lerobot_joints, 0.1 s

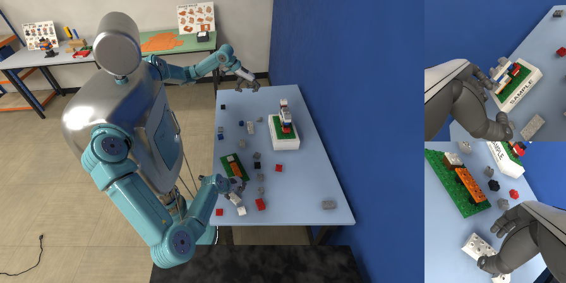R joints 47 39 -90 109 17 -48 49, 370 -75 50, 0 0 -100, 76 65 0, 48, tips 15 15 124, 21 78 125, 4 78 125. L joints 21 51 0 119 52 -89 15, 452 360 290, -1 0 -100, -99 15 1, 31, tips 16 -15 107, 16 -79 108, 6 -44 74. Torso joints 396. Base. Camera 402 -613 926, -12 70 -70, 99 6 -11
{"right_j1.pos": 47.4, "right_j2.pos": 38.9, "right_j3.pos": -90.1, "right_j4.pos": 109.3, "right_j5.pos": 17.3, "right_j6.pos": -48.0, "right_j7.pos": 49.1, "right_grip.pos": 50, "right_thumb_x.pos": 15.0, "right_thumb_y.pos": 15.3, "right_thumb_z.pos": 124.1, "right_index_x.pos": 21.0, "right_index_y.pos": 78.1, "right_index_z.pos": 125.2, "right_middle_x.pos": 4.1, "right_middle_y.pos": 78.4, "right_middle_z.pos": 125.0, "left_j1.pos": 21.1, "left_j2.pos": 50.7, "left_j3.pos": 0.4, "left_j4.pos": 119.2, "left_j5.pos": 51.6, "left_j6.pos": -88.8, "left_j7.pos": 15.0, "left_grip.pos": 32, "left_thumb_x.pos": 15.5, "left_thumb_y.pos": -15.4, "left_thumb_z.pos": 107.0, "left_index_x.pos": 15.9, "left_index_y.pos": -78.6, "left_index_z.pos": 107.8, "left_middle_x.pos": 6.2, "left_middle_y.pos": -43.8, "left_middle_z.pos": 74.3, "t1.pos": 395.5, "forward.pos": 0.0, "left.pos": 0.0, "turn_left.pos": 0.0}

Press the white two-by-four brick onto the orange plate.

{"right_j1.pos": 46.3, "right_j2.pos": 38.0, "right_j3.pos": -90.2, "right_j4.pos": 106.6, "right_j5.pos": 16.4, "right_j6.pos": -46.0, "right_j7.pos": 48.8, "right_grip.pos": 50, "right_thumb_x.pos": 15.2, "right_thumb_y.pos": 15.0, "right_thumb_z.pos": 124.1, "right_index_x.pos": 21.0, "right_index_y.pos": 78.3, "right_index_z.pos": 125.2, "right_middle_x.pos": 4.1, "right_middle_y.pos": 78.6, "right_middle_z.pos": 125.1, "left_j1.pos": 21.1, "left_j2.pos": 50.7, "left_j3.pos": 0.4, "left_j4.pos": 119.2, "left_j5.pos": 51.6, "left_j6.pos": -88.8, "left_j7.pos": 15.0, "left_grip.pos": 32, "left_thumb_x.pos": 15.4, "left_thumb_y.pos": -15.1, "left_thumb_z.pos": 106.9, "left_index_x.pos": 16.0, "left_index_y.pos": -78.3, "left_index_z.pos": 108.0, "left_middle_x.pos": 6.3, "left_middle_y.pos": -43.8, "left_middle_z.pos": 74.4, "t1.pos": 395.5, "forward.pos": 0.1, "left.pos": 0.0, "turn_left.pos": 0.0}
